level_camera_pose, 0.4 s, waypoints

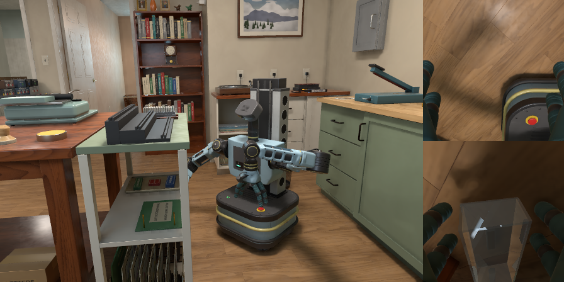R -305 962 1552, -40 92 4, 66 32 -68, 79, tips 19 -48 131, 19 48 131, -19 48 131, -19 -48 131. L 157 533 1106, 0 100 0, -72 0 70, 112, tips 19 66 131, 19 -66 131, -19 -66 131, -19 66 131. Base. Camera 1005, -1 24 97, 100 2 0
R424740638460592504566532432079t500500500i500500500m500500500r500500500 L539633526500600500428500570112t500500500i500500500m500500500r500500500 B500500500

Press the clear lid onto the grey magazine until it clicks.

R422742637459591503566532432080i500501500
